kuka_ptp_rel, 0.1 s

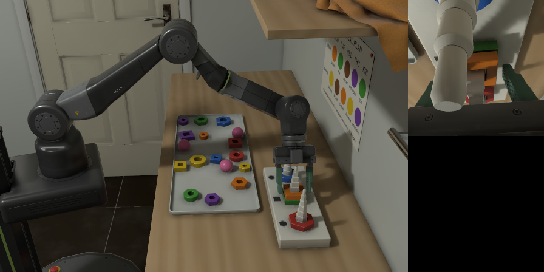R joints 17 68 50 -29 65 -77, 676 -349 866, -12 -42 -90, 96 -29 0, 70. Torso joints 463. Base. Camera 154 -1232 1619, 25 83 -50, 95 -30 -3

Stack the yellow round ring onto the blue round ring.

PTP_REL {A1 -0.04, A2 -0.96, A3 -0.12, A4 0.24, A5 0.94, A6 -0.53}
